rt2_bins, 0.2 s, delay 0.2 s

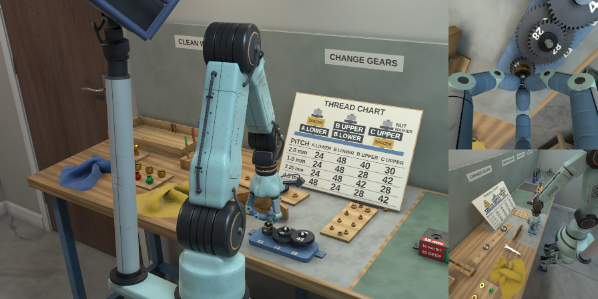R 316 80 64, -1 0 -100, -100 -4 1, 7, tips 0 -13 132, 10 5 133, -10 5 133. Base. Camera -774 -639 863, 72 56 -40, 59 -80 -7

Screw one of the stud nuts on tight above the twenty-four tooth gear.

0 128 128 128 128 128 128 255 128 128 128 128 128 128 128 128 128 128 128 128
